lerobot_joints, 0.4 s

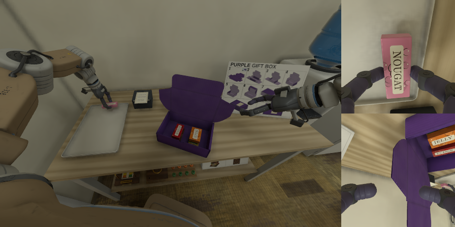R joints 117 43 -108 103 -39 13 12, 504 -131 226, 37 60 -71, -86 52 0, 50, tips 0 -34 132, 0 33 132. L joints 103 46 -128 41 -63 28 -58, 492 566 54, 18 -2 -98, 85 50 15, 29, tips 0 22 145, 0 -23 146. Torso joints 426. Base. Head 19 45. Camera 105 28 517, 66 23 -71, 33 -94 0
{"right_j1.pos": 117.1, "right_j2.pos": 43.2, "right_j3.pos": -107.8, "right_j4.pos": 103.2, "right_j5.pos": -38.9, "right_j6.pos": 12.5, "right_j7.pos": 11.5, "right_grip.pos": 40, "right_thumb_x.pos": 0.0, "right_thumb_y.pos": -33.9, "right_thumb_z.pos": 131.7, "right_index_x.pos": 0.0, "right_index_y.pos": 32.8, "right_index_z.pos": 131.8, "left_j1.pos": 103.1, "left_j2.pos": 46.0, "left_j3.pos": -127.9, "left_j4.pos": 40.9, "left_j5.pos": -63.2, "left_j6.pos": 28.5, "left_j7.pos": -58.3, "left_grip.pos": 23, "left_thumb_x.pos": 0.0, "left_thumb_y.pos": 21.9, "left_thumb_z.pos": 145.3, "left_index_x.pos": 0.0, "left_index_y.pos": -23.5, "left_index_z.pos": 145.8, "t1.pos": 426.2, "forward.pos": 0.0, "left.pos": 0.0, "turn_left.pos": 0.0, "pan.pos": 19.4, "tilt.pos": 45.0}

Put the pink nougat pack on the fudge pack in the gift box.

{"right_j1.pos": 117.1, "right_j2.pos": 43.2, "right_j3.pos": -107.8, "right_j4.pos": 103.2, "right_j5.pos": -38.9, "right_j6.pos": 12.5, "right_j7.pos": 11.5, "right_grip.pos": 40, "right_thumb_x.pos": 0.0, "right_thumb_y.pos": -33.9, "right_thumb_z.pos": 131.8, "right_index_x.pos": 0.0, "right_index_y.pos": 33.4, "right_index_z.pos": 131.8, "left_j1.pos": 104.6, "left_j2.pos": 47.0, "left_j3.pos": -126.1, "left_j4.pos": 44.1, "left_j5.pos": -65.0, "left_j6.pos": 25.7, "left_j7.pos": -55.8, "left_grip.pos": 11, "left_thumb_x.pos": 0.0, "left_thumb_y.pos": 11.0, "left_thumb_z.pos": 141.3, "left_index_x.pos": 0.0, "left_index_y.pos": -5.6, "left_index_z.pos": 140.3, "t1.pos": 426.2, "forward.pos": 0.0, "left.pos": 0.0, "turn_left.pos": 0.0, "pan.pos": 19.2, "tilt.pos": 45.0}
